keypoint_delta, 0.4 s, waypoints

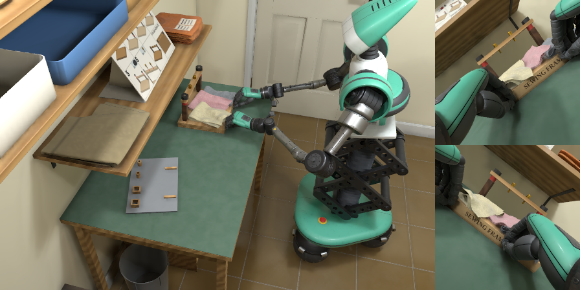R 101 1267 1682, -65 76 -2, -76 -65 -1, 0, tips 16 48 123, 19 55 126, 5 40 120, -12 45 121, -28 49 110. L 65 1265 1529, -58 76 30, 67 65 -36, 0, tips 15 -41 124, 22 -51 125, 4 -46 123, -12 -47 120, -28 -53 109. Base. Camera 1286, 0 67 74, 100 0 0

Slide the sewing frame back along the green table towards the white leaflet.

R466501513499500500499500500t503523488i500484494m500503502r500501501l500500500 L465505509502501500501501501t500496499i500502500m499496502r499496502l500500500
